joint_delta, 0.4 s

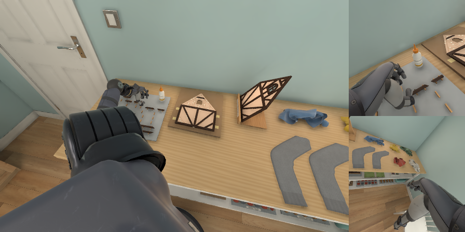R joints 70 122 -48 120 109 -69 6, 324 -487 409, 0 0 -100, 100 0 0, 96, tips 15 -12 123, 21 106 124, 4 106 125, -13 107 122, -28 104 102. L joints -20 33 58 85 60 -65 -10, 309 667 52, 22 -24 -94, -79 -61 -3, 17, tips 17 -24 106, 17 -70 108, 6 -43 74, -10 -40 66, -21 -39 60. Torso joints 745. Base. Head 55 50. Camera 94 63 652, 37 52 -77, 82 -58 0

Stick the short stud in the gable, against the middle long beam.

R500500499500500500499500 L536549508326561532367501t500500500i500500500m500500500r500500500l500500500 B500500500 E499500
